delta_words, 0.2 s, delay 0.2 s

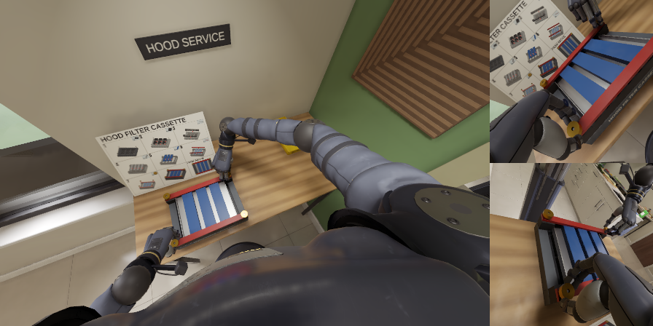R -78 660 355, 1 100 1, -31 1 -95, 21, tips 14 29 124, 24 66 125, 6 64 125, -10 40 61, -21 40 55. L -255 659 67, 0 100 -1, 12 -1 -99, 21, tips 16 -29 124, 24 -63 126, 6 -66 126, -10 -41 61, -22 -41 55. Base. Head -18 58. Camera 745, 0 85 53, 100 0 0

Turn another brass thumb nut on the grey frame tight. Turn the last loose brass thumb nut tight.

R right 2 cw 43 tipleft 1 close 15t503506499i499497500m500498499r499501498l500501499 L left 1 near 1 cw 43 close 17t498493499i499503499m500505498r500499498l500500498 B500500500 E499500
